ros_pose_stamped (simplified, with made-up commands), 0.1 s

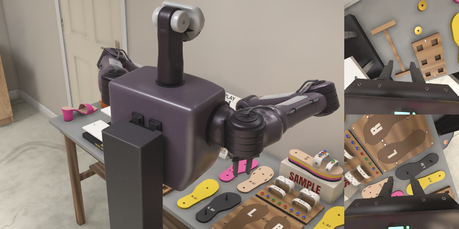R 421 -67 186, 0 0 -100, -81 58 0, 42. L 503 345 137, 0 0 -100, -61 -79 0, 42. Base. Camera -733 -595 1106, 70 53 -48, 60 -80 1
right_pose: {position: {x: 0.4211, y: -0.0668, z: 0.1857}, orientation: {x: -0.459, y: 0.889, z: -0.001, w: 0.002}}
right_gripper: {position: 0.0416}
left_pose: {position: {x: 0.5027, y: 0.3452, z: 0.1365}, orientation: {x: -0.947, y: 0.321, z: -0.001, w: 0.002}}
left_gripper: {position: 0.0419}
base: {forward: 0.0000, left: 0.0000, turn_left: 0.000}

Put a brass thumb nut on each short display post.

right_pose: {position: {x: 0.4195, y: -0.1214, z: 0.1720}, orientation: {x: -0.478, y: 0.878, z: -0.001, w: 0.002}}
left_pose: {position: {x: 0.5124, y: 0.3185, z: 0.1094}, orientation: {x: -0.970, y: 0.241, z: -0.004, w: 0.000}}
base: {forward: 0.0000, left: -0.0001, turn_left: -0.001}
